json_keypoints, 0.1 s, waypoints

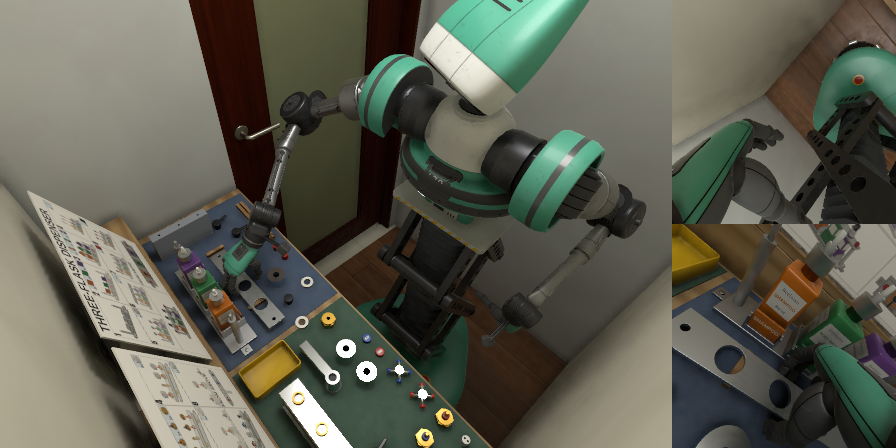R 473 -292 873, 0 0 -100, 100 -5 0, 57, tips 15 11 124, 24 83 125, 7 83 125, -10 40 67, -22 39 60. L 26 209 834, -37 -74 -56, 25 -66 71, 96, tips 15 12 123, 21 -106 124, 4 -106 125, -13 -107 122, -28 -104 102. Base. Camera 725 335 1846, -45 -48 -76, -72 69 0
{"right": {"points": [472.6, -291.7, 992.7, 434.4, -290.1, 872.6, 511.6, -294.2, 872.8], "thumb": [15.0, 10.8, 124.1], "index": [23.6, 83.2, 125.1], "middle": [6.6, 83.0, 125.0], "ring": [-10.0, 40.1, 66.6], "little": [-21.6, 39.2, 59.9]}, "left": {"points": [69.7, 298.3, 900.8, 40.3, 171.0, 874.7, 11.4, 247.4, 792.3], "thumb": [15.1, 12.0, 123.1], "index": [21.1, -105.7, 124.2], "middle": [4.0, -106.2, 125.3], "ring": [-12.6, -106.9, 121.5], "little": [-28.2, -104.4, 102.2]}, "base": [0.0, 0.0, 0.000]}

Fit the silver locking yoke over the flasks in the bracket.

{"right": {"points": [472.1, -291.5, 990.7, 434.2, -289.9, 870.6, 510.7, -294.0, 870.8], "thumb": [15.2, 10.8, 124.0], "index": [23.5, 82.7, 125.1], "middle": [6.5, 82.5, 125.0], "ring": [-9.9, 39.8, 65.8], "little": [-21.4, 39.3, 59.3]}, "left": {"points": [69.1, 298.5, 900.3, 39.6, 171.1, 874.7, 11.1, 247.2, 791.8]}, "base": [0.0, 0.1, 0.000]}
